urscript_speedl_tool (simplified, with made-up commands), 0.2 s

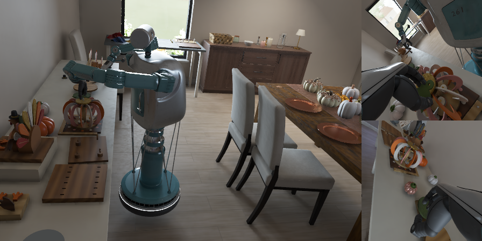R -491 735 2116, -1 100 0, -62 0 -78, 20, tips 17 22 106, 17 71 108, 6 44 74. L -512 679 1609, 1 100 1, 0 1 -100, 36, tips 15 -20 124, 24 -68 125, 6 -74 126. Base. Camera 907, 5 43 90, 99 -11 0

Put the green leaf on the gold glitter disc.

right: speedl(in_tool([0.000, 0.000, 0.000, 0.00, 0.00, 0.00]), a=5)
right: rq_move(201)
right: set_thumb([0.000, 0.000, 0.000])
right: set_index([0.000, 0.000, 0.000])
right: set_middle([0.000, 0.000, 0.000])
left: speedl(in_tool([-0.090, -0.163, 0.008, 0.03, -0.02, -0.48]), a=5)
left: rq_move(200)
left: set_thumb([0.000, 0.000, 0.000])
left: set_index([0.000, 0.000, 0.000])
left: set_middle([0.000, 0.000, 0.000])
set_base([0.000, 0.000, 0.00])
